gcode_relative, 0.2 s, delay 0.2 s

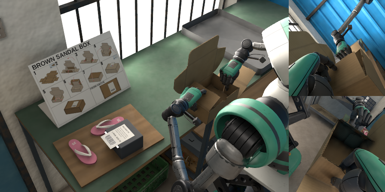R 382 -261 862, -9 19 -98, 1 98 18, 0, tips 15 43 123, 17 54 125, 6 45 63, -10 43 56, -22 42 50. L 381 -44 913, 11 -65 -76, -12 75 -66, 45, tips 15 -6 124, 15 -88 126, 6 -44 74, -10 -40 66, -21 -39 60. Base. Camera -190 792 1867, 54 -48 -69, -66 -75 1

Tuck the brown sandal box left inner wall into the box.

T2 G91 G1 X-1.2 Y-2.6 Z-4.0 A7.2 B0.7 C-2.4 S43.9
